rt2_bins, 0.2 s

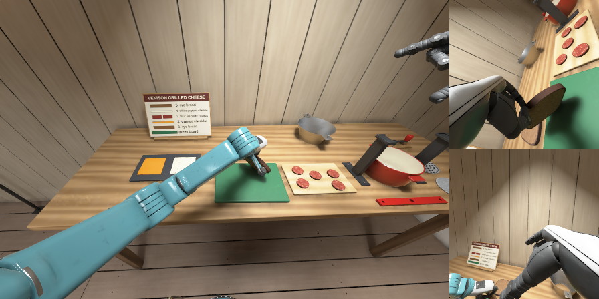R 468 -288 485, 19 75 -64, 93 8 36, 72, tips 15 -12 123, 16 105 124, 6 44 74. L 590 -43 140, 33 13 -93, -79 58 -20, 0, tips 18 -42 106, 18 -57 108, 6 -45 63. Base. Camera 138 11 554, 75 10 -66, 14 -99 0

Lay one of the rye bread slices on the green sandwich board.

0 128 128 128 128 128 128 64 128 128 128 128 128 128 128 128 128 114 138 112 128 128 128 255 128 128 128 128 128 128 128 128 128 128 128 128
